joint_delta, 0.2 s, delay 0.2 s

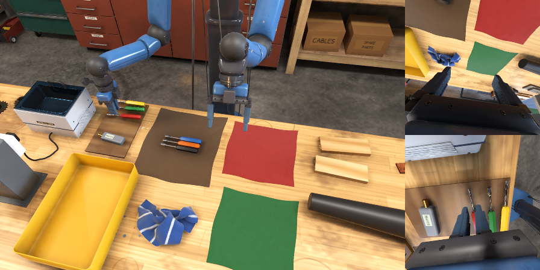R joints 29 5 99 0 -104 -120, 416 -402 936, 0 0 -100, -100 -1 0, 17. L joints -16 25 105 -8 -103 12, 619 91 1144, 47 0 -88, 0 100 0, 94. Torso joints 817. Camera 1181 131 1799, -61 -13 -78, -16 99 -4

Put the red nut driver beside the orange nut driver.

R499499493499509501500 L500500500500500500500
